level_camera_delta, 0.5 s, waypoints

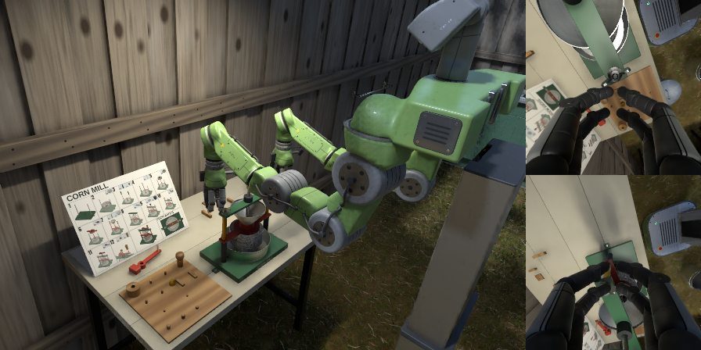R 113 671 1239, 0 100 1, 51 1 -86, 9, tips 18 -12 147, 18 12 147, -18 11 146, -18 -12 146. L -116 670 1045, 0 100 -1, 35 -1 -94, 4, tips 18 12 146, 18 -8 145, -18 -12 146, -18 13 147. Base. Camera 932, 3 46 89, 100 -7 0

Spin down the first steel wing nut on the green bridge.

R450503462500500499501t500499501i500500501m500501501r500500500 L539502541501495501506t501499500i500495502m500499500r500500500 B500500500
